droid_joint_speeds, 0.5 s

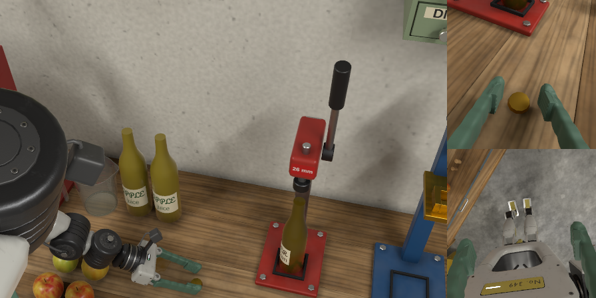R joints 165 8 -128 70 66 115 -67, 347 -75 750, 0 0 -100, 0 -100 0, 124. L joints 76 42 -121 70 16 -5 -89, 696 313 28, 75 -40 -53, -47 -88 0, 46. Torso joints 590. Camera 386 -391 1183, 36 64 -68, 87 -50 -1

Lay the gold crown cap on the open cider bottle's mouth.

[0.00, 0.00, 0.00, 0.00, 0.00, 0.00, 0.00, 0.00, -0.03, -0.03, 0.01, -0.05, 0.01, 0.02, 0.00, 0.95, 0.000]
